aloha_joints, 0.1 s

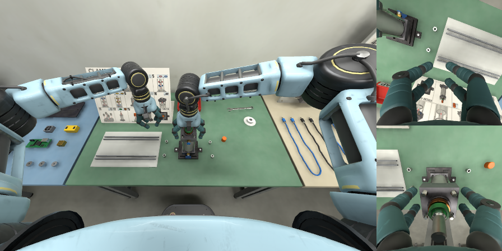R joints 104 16 -109 100 -80 73 -10, 414 -1 168, 0 0 -100, 1 -100 0, 80, tips 19 -48 131, 19 48 131, -19 48 131, -19 -48 131. L joints 91 42 -97 97 94 -85 -18, 473 165 161, -8 -2 -100, -29 96 0, 23, tips 19 19 131, 19 -19 131, -19 -19 131, -19 19 131. Torso joints 781. Base. Head 0 54. Camera 127 1 621, 58 0 -81, 0 -100 0
[1.581, 0.739, -1.693, 1.699, 1.643, -1.483, -0.322, 0.20, 0.019, 0.019, 0.131, 0.019, -0.019, 0.131, -0.019, -0.019, 0.131, -0.019, 0.019, 0.131, 1.808, 0.278, -1.903, 1.753, -1.389, 1.273, -0.171, 0.72, 0.019, -0.048, 0.131, 0.019, 0.048, 0.131, -0.019, 0.048, 0.131, -0.019, -0.048, 0.131, 0.781, 0.000, 0.000, 0.000, 0.000, 0.948]

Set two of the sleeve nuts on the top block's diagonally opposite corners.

[1.582, 0.740, -1.692, 1.700, 1.643, -1.483, -0.321, 0.20, 0.019, 0.021, 0.131, 0.019, -0.020, 0.131, -0.019, -0.019, 0.131, -0.019, 0.020, 0.131, 1.849, 0.288, -1.877, 1.763, -1.348, 1.306, -0.177, 0.72, 0.019, -0.048, 0.131, 0.019, 0.048, 0.131, -0.019, 0.048, 0.131, -0.019, -0.048, 0.131, 0.780, 0.000, 0.000, 0.000, 0.000, 0.947]
